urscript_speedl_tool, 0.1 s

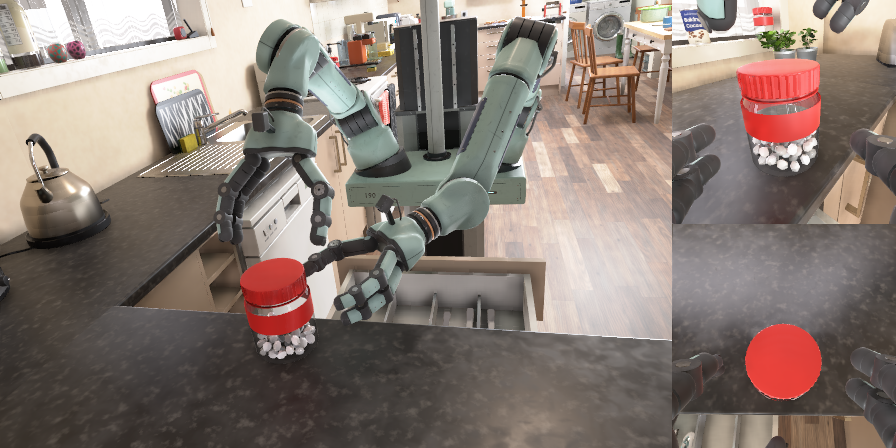R -133 286 632, -18 82 -54, -95 0 32, 119, tips 0 -72 177, 15 70 178, -15 70 178. L -68 399 646, -87 22 -44, -45 0 89, 121, tips 0 72 177, 15 -72 178, -15 -72 178. Camera 622, -6 41 91, 99 14 0

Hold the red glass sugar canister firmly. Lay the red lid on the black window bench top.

speedl(in_tool([-0.028, 0.001, 0.120, 0.00, 0.00, 0.00]), a=5) # right
rq_move(65) # right
set_thumb([0.000, 0.018, 0.000]) # right
set_index([0.000, -0.014, 0.000]) # right
set_middle([0.000, -0.015, 0.000]) # right
speedl(in_tool([0.005, 0.006, 0.153, 0.00, 0.00, 0.00]), a=5) # left
rq_move(61) # left
set_thumb([0.000, 0.000, 0.000]) # left
set_index([0.000, 0.012, 0.000]) # left
set_middle([0.000, 0.012, 0.000]) # left
